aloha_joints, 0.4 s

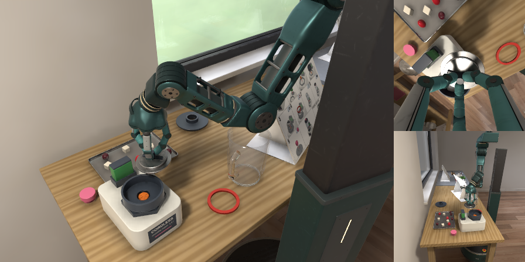R joints -90 22 108 -31 -98 -141, 136 437 206, 0 5 -100, -79 -62 -3, 11, tips 0 -13 151, 14 8 151, -11 6 152. Torso joints 825. Base. Camera -508 550 742, 75 -29 -59, -37 -93 -2
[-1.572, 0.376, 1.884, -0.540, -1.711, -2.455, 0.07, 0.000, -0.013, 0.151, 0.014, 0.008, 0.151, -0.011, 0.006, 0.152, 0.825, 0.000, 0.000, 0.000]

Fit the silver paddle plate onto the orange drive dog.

[-1.664, 0.387, 1.759, -0.479, -1.506, -2.405, 0.00, -0.001, -0.003, 0.147, 0.000, 0.002, 0.144, 0.003, -0.004, 0.142, 0.825, 0.000, 0.000, 0.000]
